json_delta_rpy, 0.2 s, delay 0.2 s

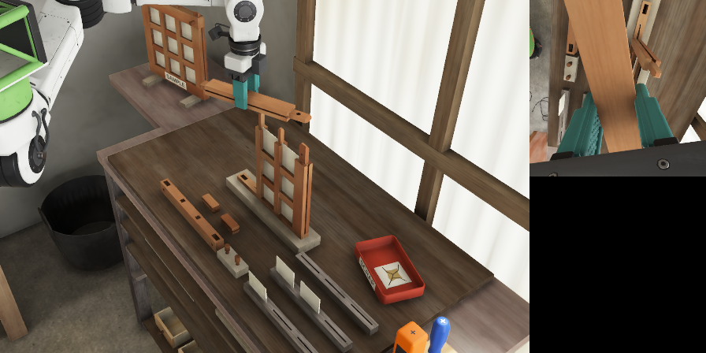R 839 -153 1225, 0 0 -100, 100 1 0, 35. Base. Camera -143 -804 1980, 65 40 -64, 52 -85 0

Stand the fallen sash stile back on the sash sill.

{"arm": {"position": {"x": 0.2, "y": -0.3, "z": -0.2}, "grip": 0.00}, "base": {"forward": -0.4, "left": 0.5, "turn_left": 0.0}}
